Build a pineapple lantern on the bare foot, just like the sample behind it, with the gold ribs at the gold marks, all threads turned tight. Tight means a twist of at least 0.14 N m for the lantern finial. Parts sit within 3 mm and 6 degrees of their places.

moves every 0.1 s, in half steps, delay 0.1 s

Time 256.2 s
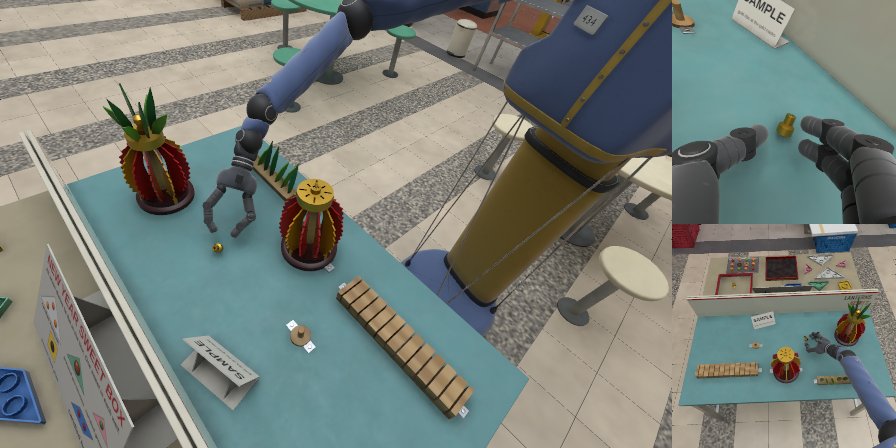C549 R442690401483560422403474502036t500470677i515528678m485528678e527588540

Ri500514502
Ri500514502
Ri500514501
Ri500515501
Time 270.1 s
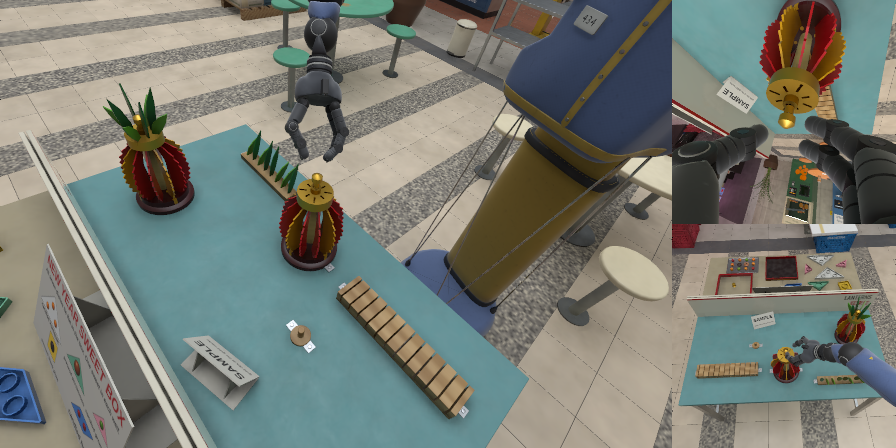C549 R501620410503579439596515524037t500472676i515535678m485528678e522526566

R504464484558508500500t500503499i500494499m500498499
R504464484558508500500t500497501i500494500m500502501
R504466484556508500500
R506468485554510500500t500497501
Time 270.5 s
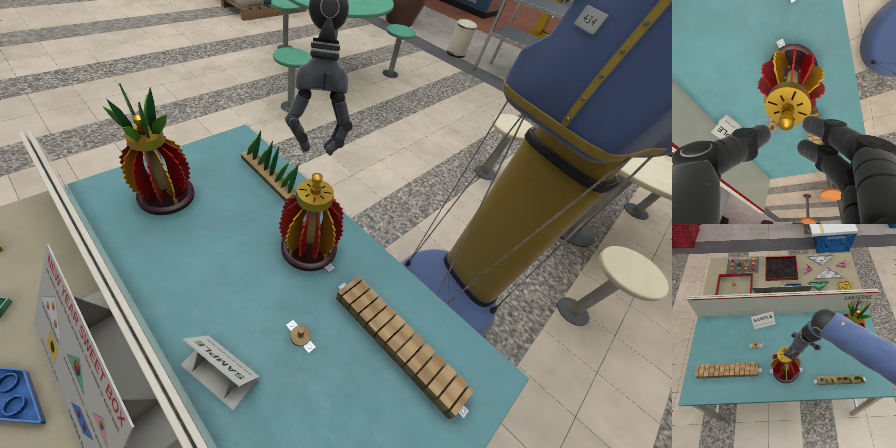C549 R501614409500595469597507522034t500473676i515530678m485528678e515511544

R506470485554508500500
R506478487540486500500e497462369
R508492487520456500500
R507504493506430501500
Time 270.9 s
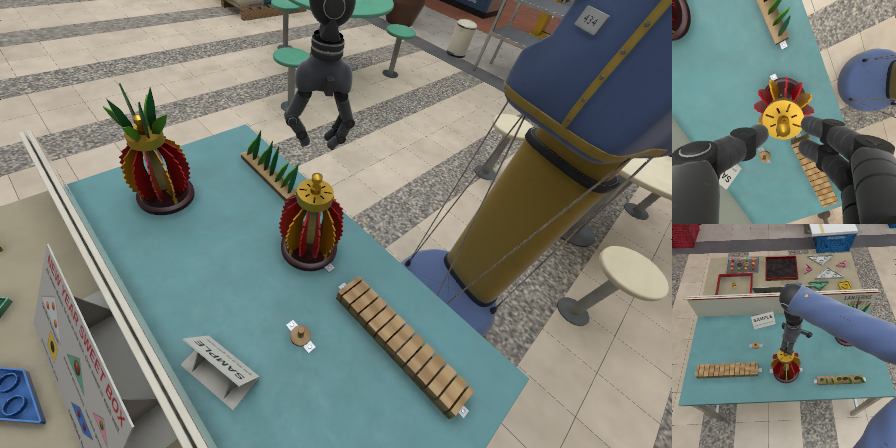C549 R501610407501600499594500533036t500470677i515529678m485529678e513497513

R505506491502414500500
R505508489502406500500e504484468
R508508487502406500500e505480470
R508506485500406500500e505482476
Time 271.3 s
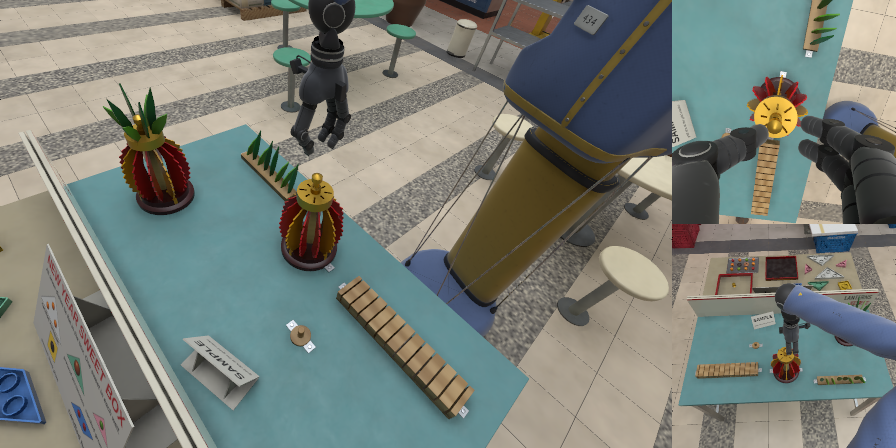C549 R502612405501600501553499585036t500470677i515529678m485529678e514493507

R508504487500406500500e504484478
R505506491502408500500e505484476
R507508493502408500500e507482477
R505506491500406500500e506482479
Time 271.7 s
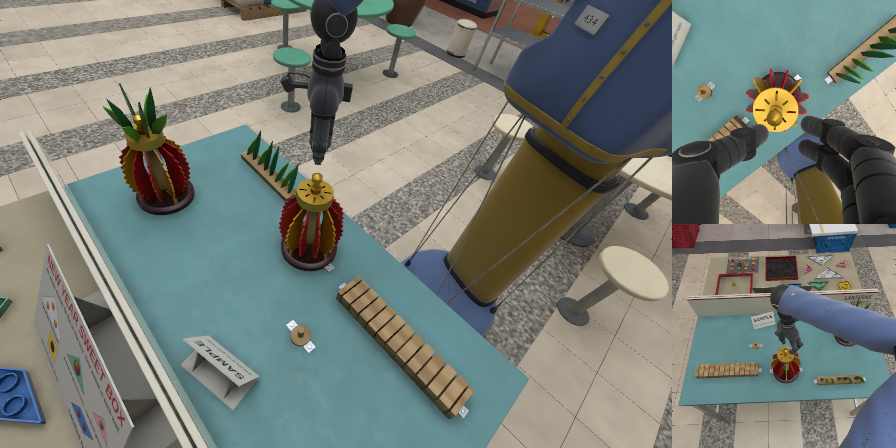C549 R502614403500600502487498599036t500470677i515529678m485529678e516488502

R507504489500406500500e508478479
R507506489500406500500
R507506491500408500500
R505506491500410502500
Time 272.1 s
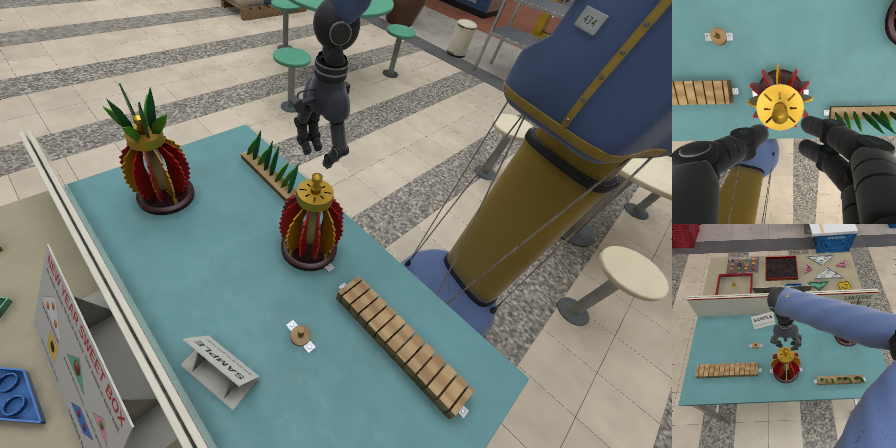C549 R503615401499600502427498568036t500470677i515529678m485529678e518483497

R505510492500412502500
R505522494500436502500
R504538496500470500500
R504534498500492500500
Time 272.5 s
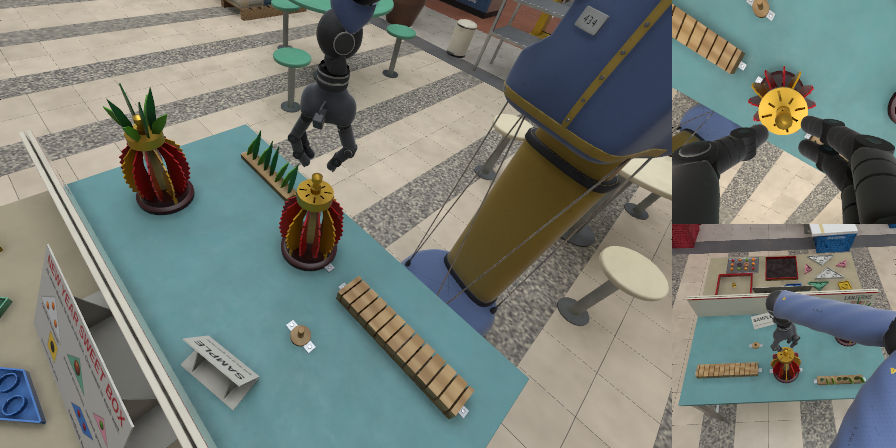C549 R503619400497600501404497529036t500470677i515529678m485529678e518482495

hold
hold
hold
hold
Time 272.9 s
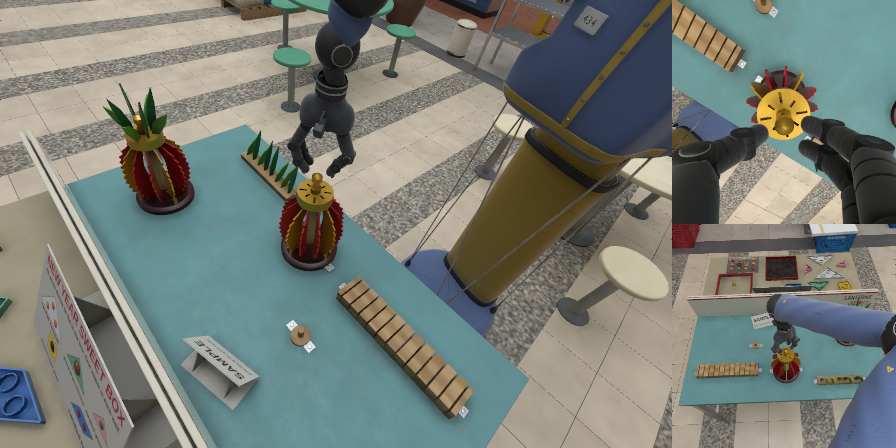C549 R503623400497600501404497528036t500470677i515529678m485529678e518484494

hold
R502506498500484500500e501500490
R502514498500470500500
R504518498500474500500
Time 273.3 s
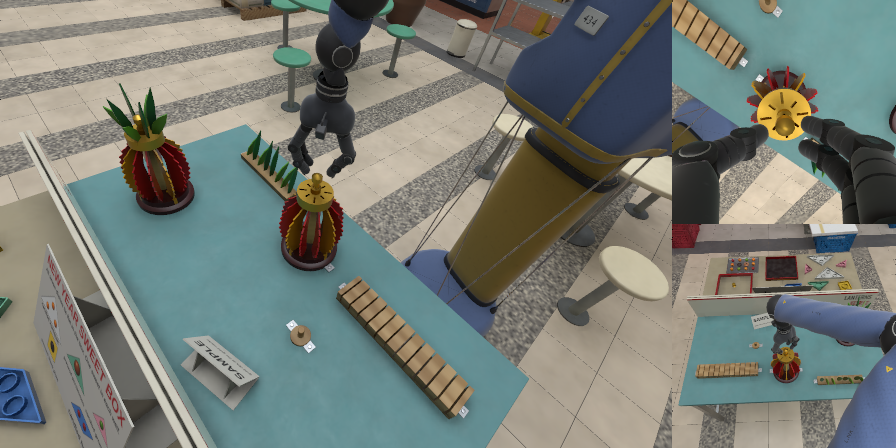C549 R503624399497600501402497517036t500470677i515529678m485529678e518483493

R504522498500482500500
R504526500
R502526500
R502514498
